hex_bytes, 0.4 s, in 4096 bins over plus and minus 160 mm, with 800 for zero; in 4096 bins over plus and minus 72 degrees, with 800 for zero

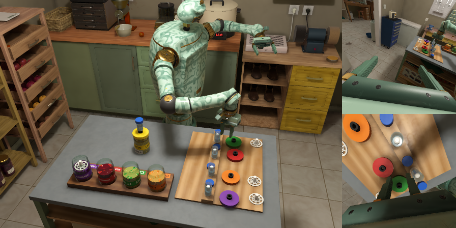R 245 1002 1232, -4 100 -4, -85 -1 53, 36. L 579 859 1862, 13 34 -93, -99 -1 -14, 110. Base. Camera 1125, -2 58 82, 100 3 0

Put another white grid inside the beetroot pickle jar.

49A4B98D68017DA80FAB57FE7FC802800800800000800800800
